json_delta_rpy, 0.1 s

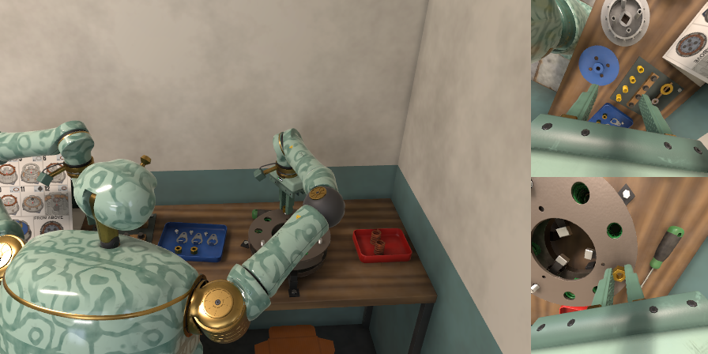R 636 -251 117, 0 0 -100, 64 77 0, 18. L 359 200 205, 0 0 -100, 77 64 0, 66. Base. Camera -513 -494 991, 81 22 -55, 27 -96 2

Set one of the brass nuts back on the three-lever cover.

{"right": {"position": {"x": 0.0, "y": 0.0, "z": -0.4}, "grip": 0.00}}
